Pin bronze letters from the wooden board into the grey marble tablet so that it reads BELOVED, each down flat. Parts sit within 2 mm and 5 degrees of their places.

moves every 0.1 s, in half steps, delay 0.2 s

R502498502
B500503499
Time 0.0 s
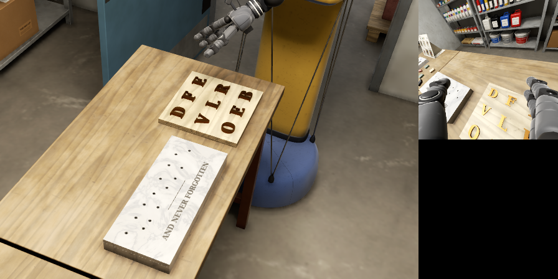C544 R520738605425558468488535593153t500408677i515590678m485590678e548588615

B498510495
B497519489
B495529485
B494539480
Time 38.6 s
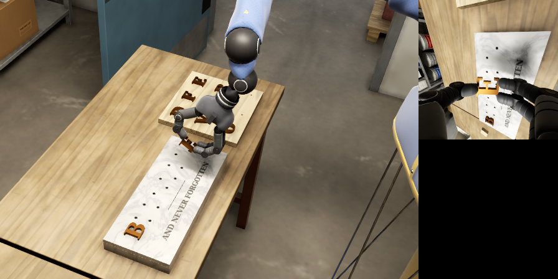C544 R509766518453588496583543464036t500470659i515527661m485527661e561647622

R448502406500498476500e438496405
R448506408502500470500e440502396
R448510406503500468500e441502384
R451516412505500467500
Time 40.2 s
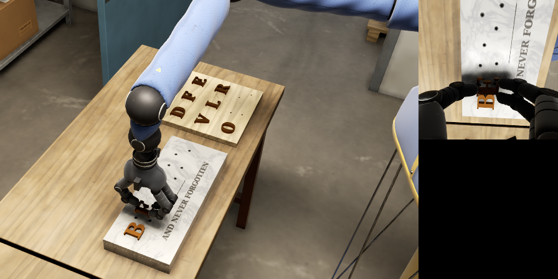C544 R484782471500600500594500465036t500470659i515527661m485527661e532656561

hold
hold
hold
R502500498
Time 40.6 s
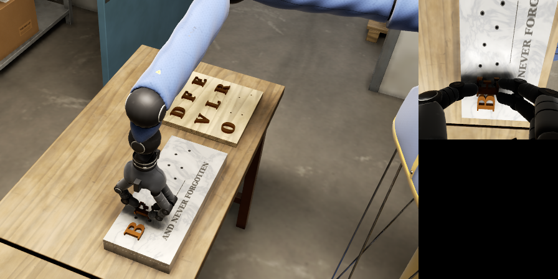C544 R484783471500600500594500465036t500470659i515527661m485527661e532657561

R502502498
R502506498
R502506498
R502506498
R502506498
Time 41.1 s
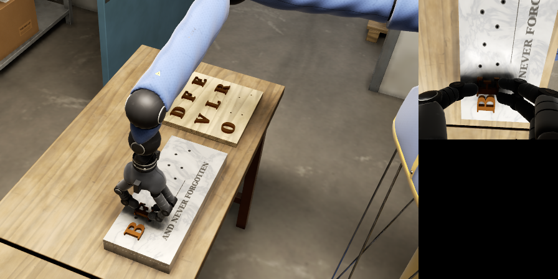C544 R483784471500600500594500465036t500470659i515527661m485527661e532657560

R502508498
R502508498
R502508500
R502508500
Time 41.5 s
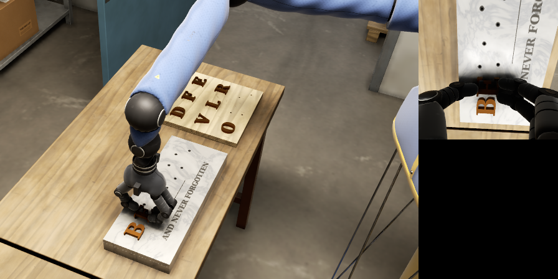C544 R483786471500600500594500465036t500470659i515527661m485527661e532659560

R502508500e500502494
R502506498e500506494
R502504498e500506494
R502506500
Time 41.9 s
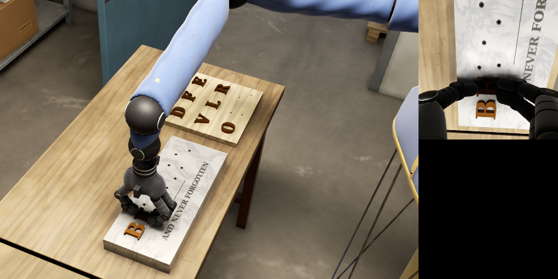C544 R483789471500600500594500465036t500470659i515527661m485527661e531660560

R502506500
R502498498
hold
hold
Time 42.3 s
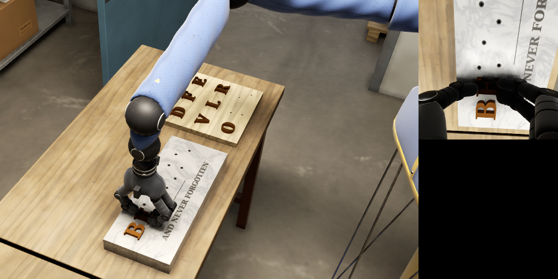C544 R483789471500600500594500465036t500469659i515527660m485527660e531660559

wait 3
Rt500507497i500495498m500495498
R502498500t500503499i500498499m500498499
Rt500499500i500501500m500501500
Rt500498500i500502500m500502500
Rt500496500i500504500m500504500
R502496498t500495500i500505500m500505500
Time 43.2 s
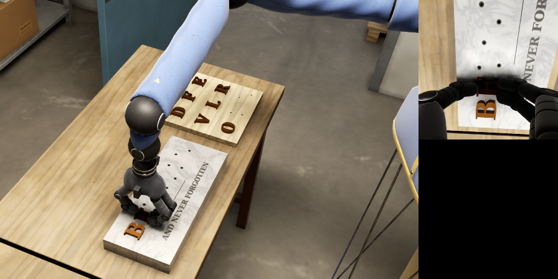C544 R483789471500600500594500465036t500469659i515528660m485528660e531659559

Rt500494502i500507502m500507502
Rt500496502
hold
hold
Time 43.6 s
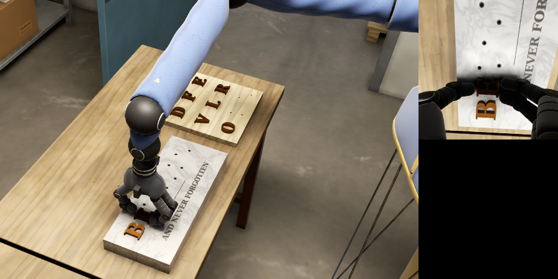C544 R483789471500600500594500465048t500463660i515534661m485534661e531659559

hold
Rt500501500
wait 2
R502488498
R504474500
R509460511498502504500
R514450527497502510500
